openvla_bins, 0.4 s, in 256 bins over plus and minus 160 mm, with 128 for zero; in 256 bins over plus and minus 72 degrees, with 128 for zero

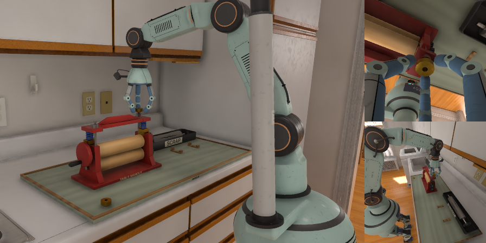R -160 -49 1167, -3 98 20, 72 -11 68, 34, tips 0 -26 147, 22 12 146, -22 12 147. Base. Camera 426, 4 -98 -21

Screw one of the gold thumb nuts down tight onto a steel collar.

128 128 128 130 45 111 61 128 128 128 128 128 128 128 128 128 128 128 128
